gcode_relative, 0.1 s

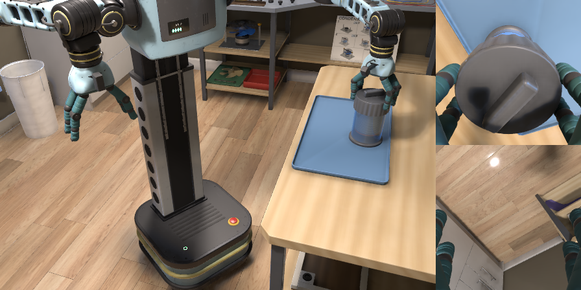R 405 -416 291, 0 0 -100, 0 100 0, 112, tips 19 -66 131, 19 66 131, -19 66 131, -19 -66 131. L 552 329 145, 0 0 -100, -99 -16 0, 84, tips 20 49 131, 19 -50 131, -19 -52 132, -19 52 132. Base. Camera 1186 -647 752, -68 46 -57, 58 81 -4

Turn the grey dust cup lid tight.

T2 G91 G1 X-0.3 Y0.4 Z-0.1 A0.0 B0.0 C-0.8 S69.1
